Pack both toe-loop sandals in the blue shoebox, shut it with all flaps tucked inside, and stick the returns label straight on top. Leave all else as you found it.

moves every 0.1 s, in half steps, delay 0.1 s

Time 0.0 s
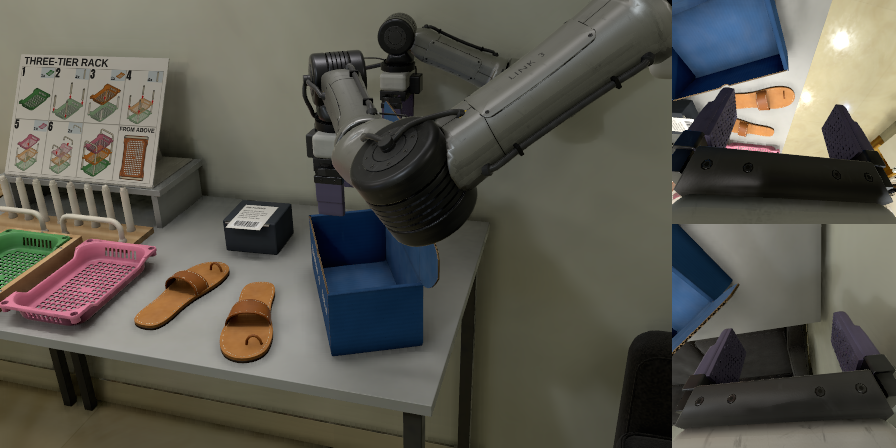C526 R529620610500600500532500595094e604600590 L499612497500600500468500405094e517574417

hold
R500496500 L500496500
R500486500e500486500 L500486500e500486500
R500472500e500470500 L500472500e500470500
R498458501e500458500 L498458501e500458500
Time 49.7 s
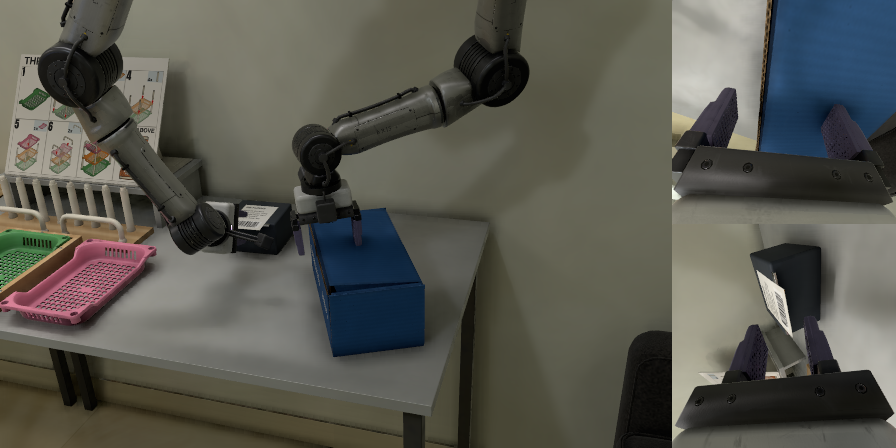C526 R445659574524542587489591460041e399566530 L491653535505600501599495514092e564580553

L500516500
hold
L503496503501500502497
L505472507
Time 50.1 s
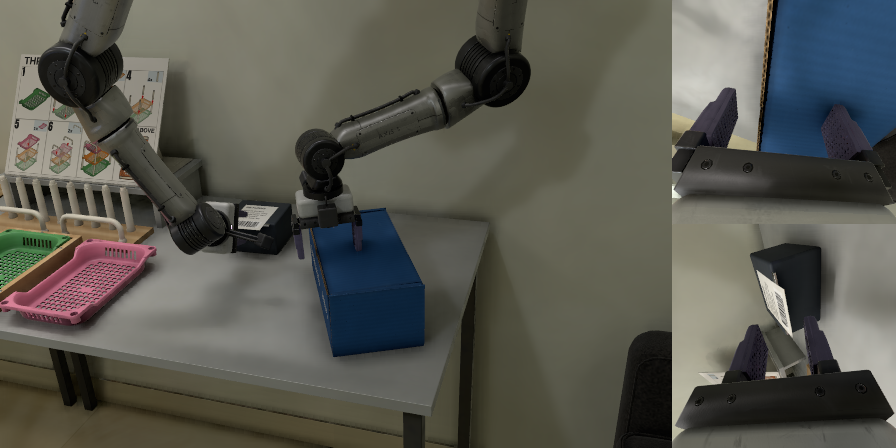C526 R445659575524542587489591460041e399565530 L491654535504600501599496514092e564580553

L514454521499500503481
L525450540
L539456556500500500460e550482537
L545460567e554480538
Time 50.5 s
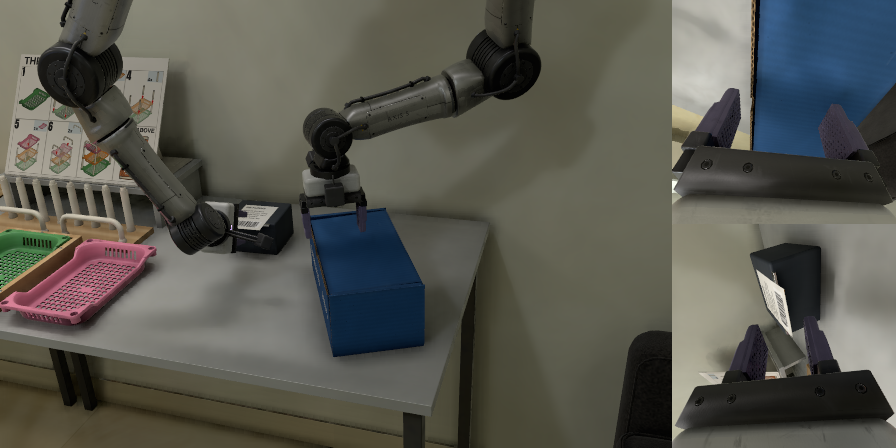C526 R445659575524542587489591460041e399565530 L496644543502600501599498514077e573577560

L548466570499500498460
L549466572500500500463
L545468565500500500460
L536474553
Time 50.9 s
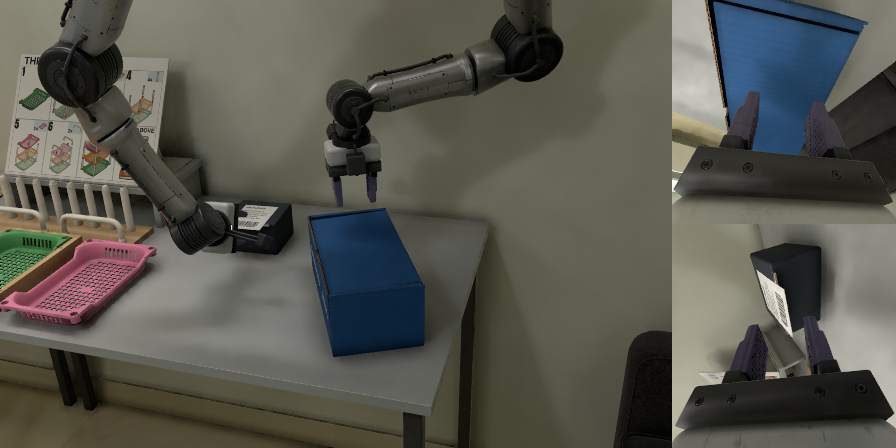C526 R445659575524542587489591460041e399565530 L506637557502600500599498514041e584572568

L523484534
hold
hold
hold
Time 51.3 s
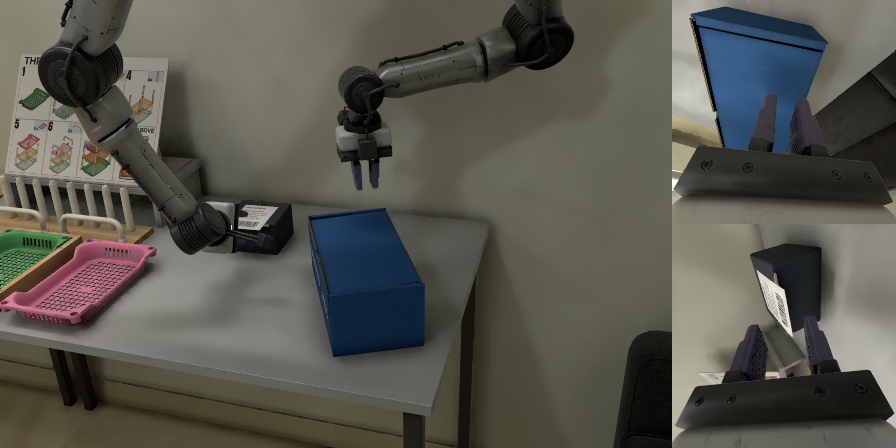C526 R445659575524542587489591460041e399566530 L509635562502600500599498514019e587569571

L500500500
R501502504500498500500
R507510519500492500500
R515520535500488500500
R518520544500488500500 L501500502
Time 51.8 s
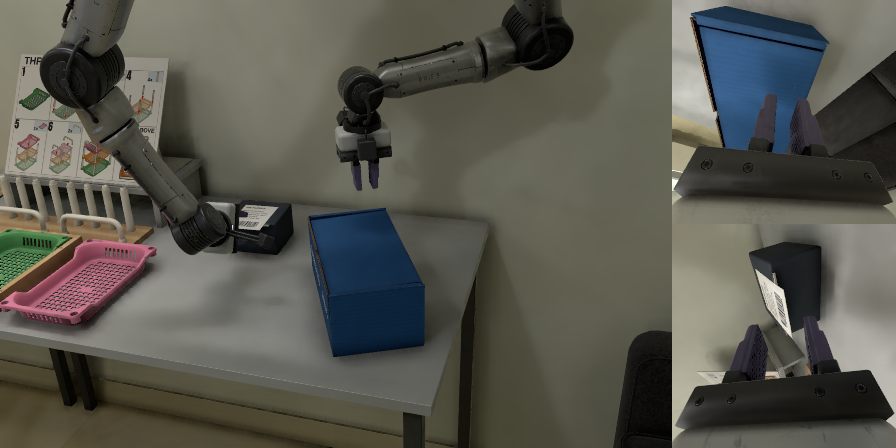C526 R445660577521542588490591459041e403568531 L509635562502600500599498514019e587569571

R516516545500490500500
R509512542500492500500
R508508535
R505504519
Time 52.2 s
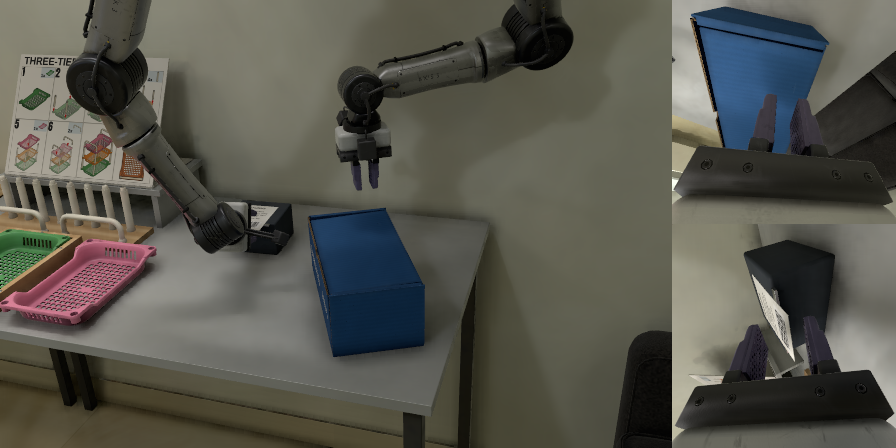C526 R448663585516542590493591459041e408570533 L509635562502600500599498514019e587569571

hold
hold
R500500500500500500460
R500500500
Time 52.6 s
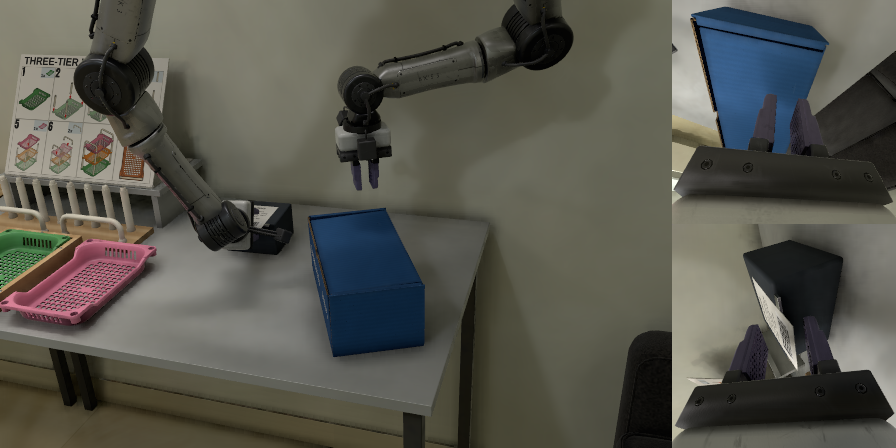C526 R449664588515542590493591459041e410570534 L509635562502600500599498514019e587569571

hold
hold
hold
hold
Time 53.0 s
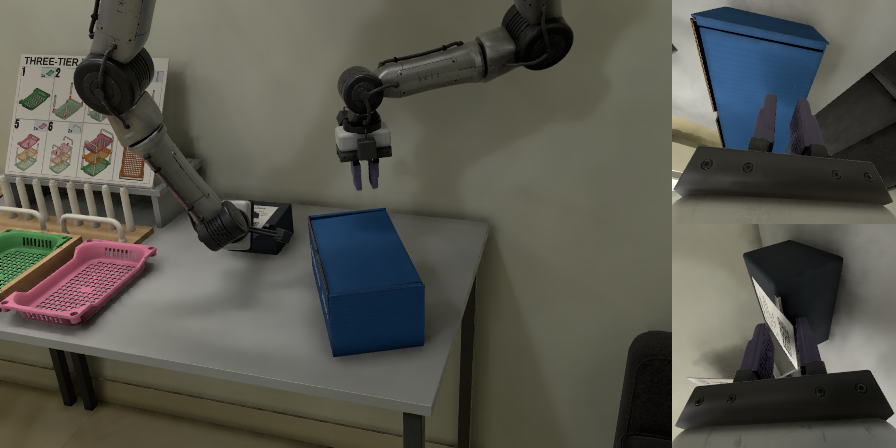C526 R449664588515542590493591459022e410570534 L509635562502600500599498514019e587569571

hold
hold
hold
hold
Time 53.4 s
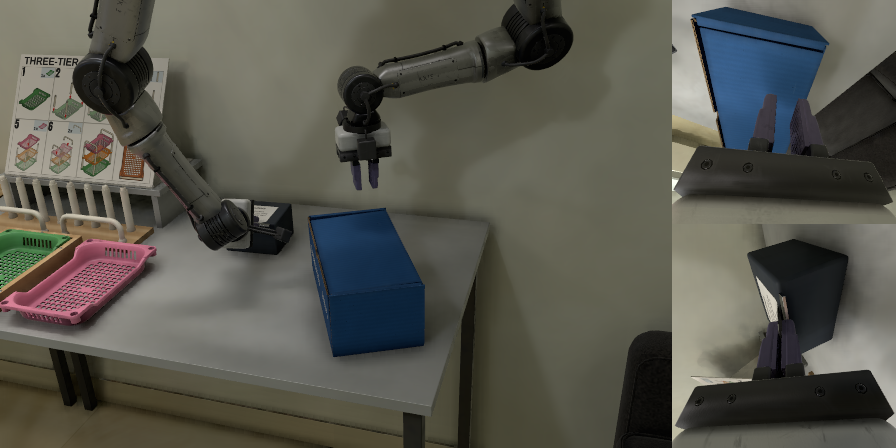C526 R449663588516540590492592461001e409570534 L509635562502600500599498514019e587569571

hold
hold
R499488498
R499464498
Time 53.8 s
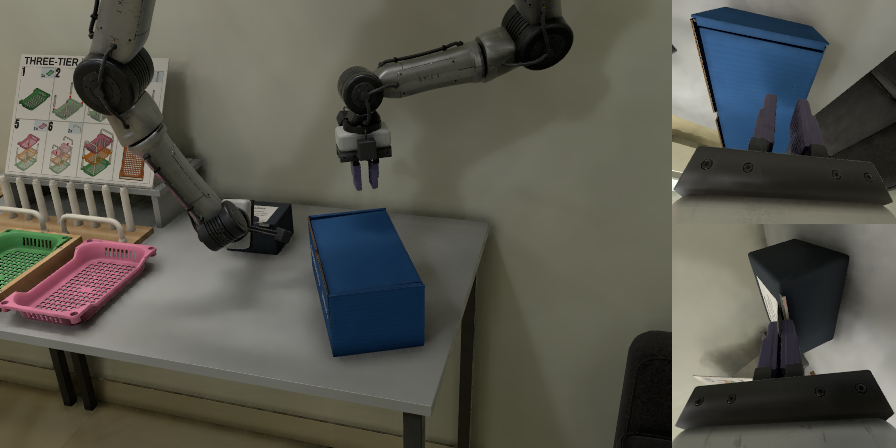C526 R449663588515540590492592461000e410570534 L509635562502600500599498514019e587569571

R499440496
R499426496497500499500
R502414493499506498500
R508410480499516498500
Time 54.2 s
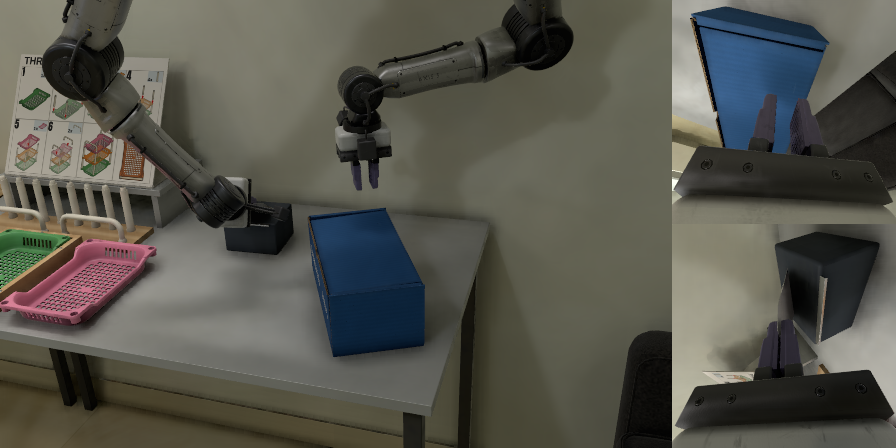C526 R449649587516542589492591459000e399564535 L509635562502600500599498514019e587570571

R518418451500532500500
R532430423500550500500
R543452402502560499500
R549472393502562499500
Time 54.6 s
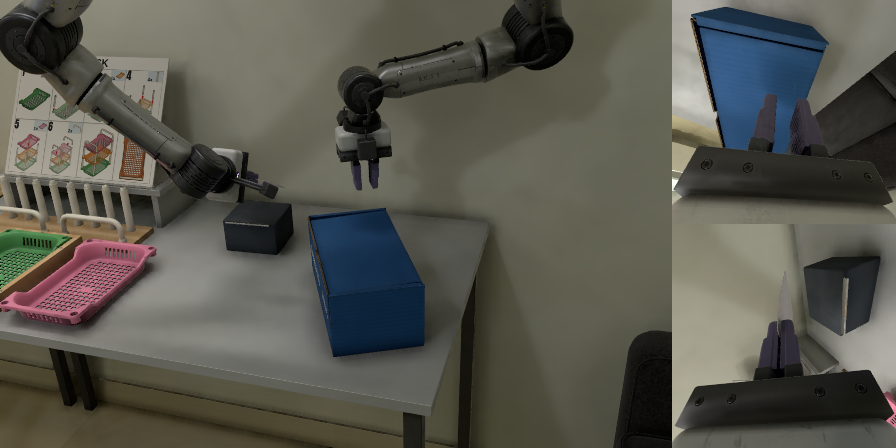C526 R454633575539543582482590461000e384552533 L509635562502600500599498514019e587569571

R557486388502562499500
R559492387500564500500
R561498387499564498500
R566498393499564498500
